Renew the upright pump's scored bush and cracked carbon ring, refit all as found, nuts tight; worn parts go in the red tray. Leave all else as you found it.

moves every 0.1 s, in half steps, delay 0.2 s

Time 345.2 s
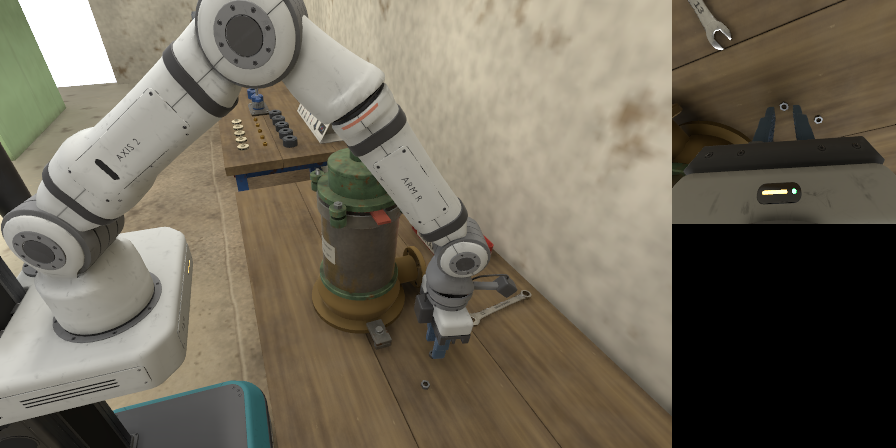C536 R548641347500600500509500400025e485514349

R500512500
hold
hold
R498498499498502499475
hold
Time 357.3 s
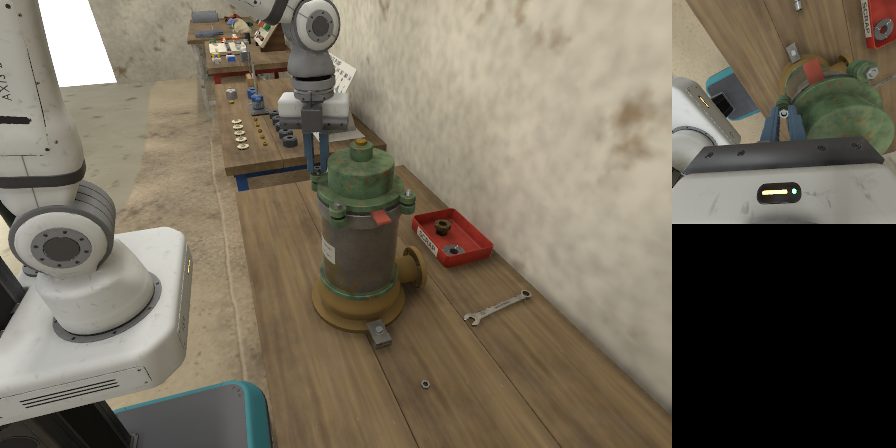C536 R495575394500600500598500482012e419477359

R498500499499624502500
R498500499500624503500
R498500499500624503500
R497500500499624502500
R497500500500624500500
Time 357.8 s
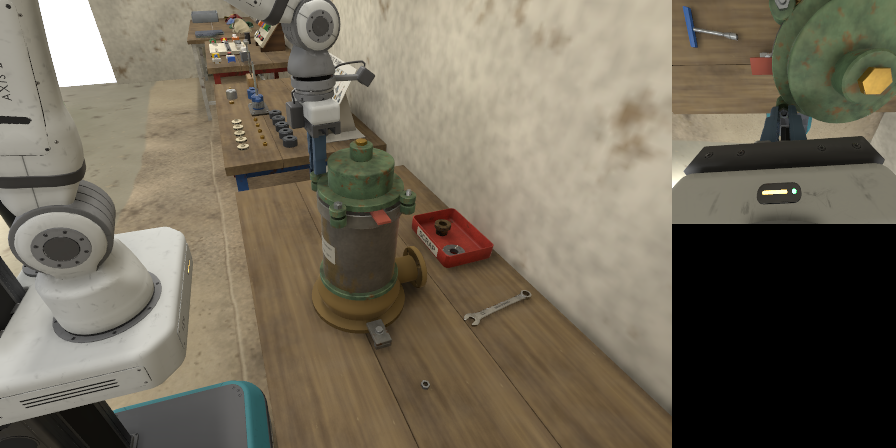C536 R496575394500600500527500404012e419477359

R497500500500626500500
R497500500499626502500
R497500500500624503500
R499500502502624501500
R499500502500624500500
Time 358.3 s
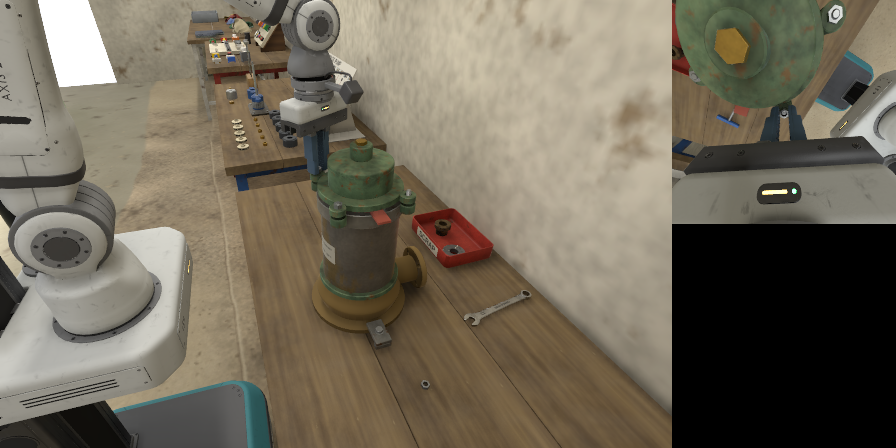C536 R496575394500600500425500434012e419477359

R499500502499624502500
R499500502499624502500
R499500502500624500500
R499500502500616500510
R500500500500576500500
